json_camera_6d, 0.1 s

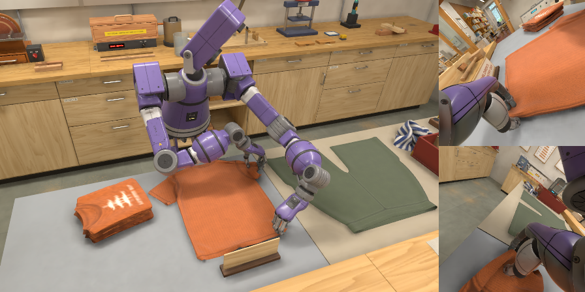R 150 82 1440, -3 81 59, 97 -13 22, 28, tips 15 25 125, 21 69 126, 4 68 125, -12 68 122. L 224 286 1160, -5 82 57, 82 -30 49, 23, tips 15 -27 124, 21 -65 126, 4 -66 125, -12 -66 122. Base. Camera 1721, 2 -81 -58
{"right": {"position": [0.150, 0.082, 1.440], "rotation": [-0.254, -0.575, 0.778, 0.967, -0.129, 0.220], "gripper": 0.028, "thumb": [0.015, 0.025, 0.125], "index": [0.021, 0.069, 0.126], "middle": [0.004, 0.068, 0.125], "ring": [-0.012, 0.068, 0.122]}, "left": {"position": [0.224, 0.286, 1.160], "rotation": [-0.576, -0.489, 0.654, 0.816, -0.300, 0.494], "gripper": 0.023, "thumb": [0.015, -0.027, 0.124], "index": [0.021, -0.065, 0.126], "middle": [0.004, -0.066, 0.125], "ring": [-0.012, -0.066, 0.122]}, "base": [0.000, 0.000, 0.000]}

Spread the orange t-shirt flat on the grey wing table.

{"right": {"position": [0.147, 0.084, 1.440], "rotation": [-0.253, -0.576, 0.777, 0.967, -0.132, 0.218], "gripper": 0.017, "thumb": [0.015, 0.031, 0.125], "index": [0.021, 0.063, 0.126], "middle": [0.004, 0.063, 0.125], "ring": [-0.012, 0.062, 0.122]}, "left": {"position": [0.222, 0.289, 1.161], "rotation": [-0.576, -0.491, 0.653, 0.816, -0.305, 0.491], "gripper": 0.016, "thumb": [0.015, -0.030, 0.124], "index": [0.021, -0.059, 0.125], "middle": [0.004, -0.062, 0.125], "ring": [-0.012, -0.060, 0.122]}, "base": [0.000, 0.000, 0.000]}
